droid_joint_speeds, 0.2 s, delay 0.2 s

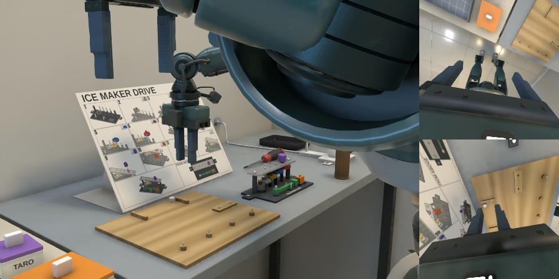R joints 89 48 -102 74 -87 77 -54, 544 -336 968, 0 0 -100, -99 17 0, 27. L joints 113 29 -84 112 -65 98 -94, 347 66 1199, 0 0 -100, 0 -100 0, 110. Torso joints 474. Base. Camera -16 507 1226, 50 -84 -21, -86 -51 -1

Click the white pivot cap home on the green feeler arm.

[-0.22, -0.20, -0.01, -0.28, -0.03, -0.19, -0.06, 0.76, 0.00, 0.00, 0.00, 0.00, 0.00, 0.00, 0.00, 0.00, 0.000, 0.000, 0.000, 0.00]
